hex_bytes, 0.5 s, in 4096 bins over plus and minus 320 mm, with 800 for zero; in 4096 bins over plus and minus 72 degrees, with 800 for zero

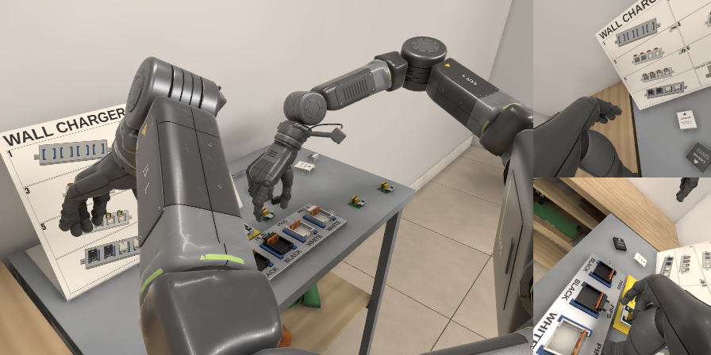R 24 456 696, 1 100 -2, -71 -1 -71, 38, tips 15 10 124, 15 82 125, 6 44 72, -10 41 63, -22 40 56. L -174 317 423, 0 100 0, 91 0 -42, 96, tips 15 12 123, 21 -106 124, 4 -106 125, -13 -107 122, -28 -104 102. Base. Camera 525, 1 48 88, 100 -3 0

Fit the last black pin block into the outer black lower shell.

62E5C88488047E38E09958008008008008008008007FD8068007FE8097FF8008108098007FE800800800000800800800800800800800800800800800800800800800800800800
